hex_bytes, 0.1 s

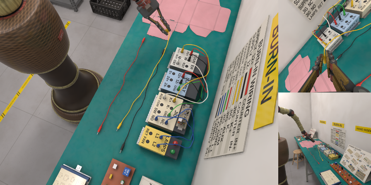R 105 742 663, 62 72 -30, -76 47 -45, 10. Base. Camera 895, -4 92 39, 100 5 0

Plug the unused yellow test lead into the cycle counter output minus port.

8AF7FD85E8B08C26E2FFF800800800
